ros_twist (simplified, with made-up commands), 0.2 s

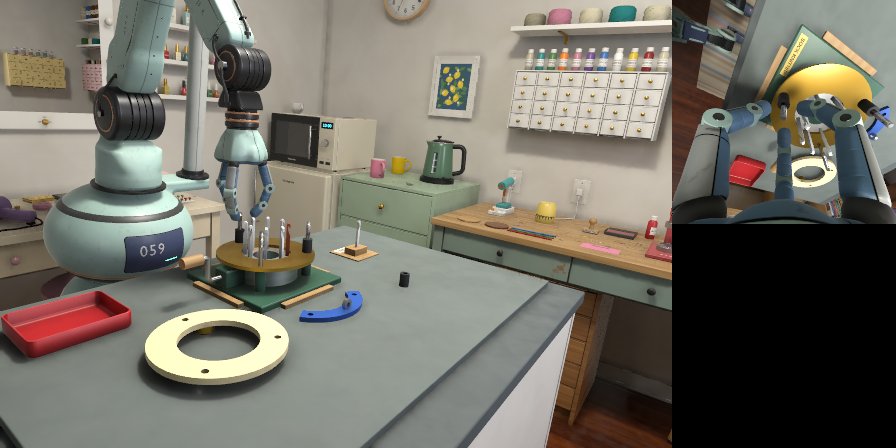R 378 1 131, 0 0 -100, 100 0 0, 35, tips 0 -25 146, 22 13 147, -22 13 147. Base. Camera 1036 -553 334, -59 76 -25, 78 63 7

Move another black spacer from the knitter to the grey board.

twist: {linear: {x: 0.000, y: 0.001, z: -0.102}, angular: {x: 0.00, y: 0.00, z: 0.00}}
gripper: {position: 0.035}
thumb: {thumb_x: 0.000, thumb_y: 0.000, thumb_z: 0.000}
index: {index_x: 0.000, index_y: 0.000, index_z: 0.000}
middle: {middle_x: 0.000, middle_y: 0.000, middle_z: 0.000}
cmd_vel: {linear: {x: 0.000, y: 0.000}, angular: {z: 0.00}}
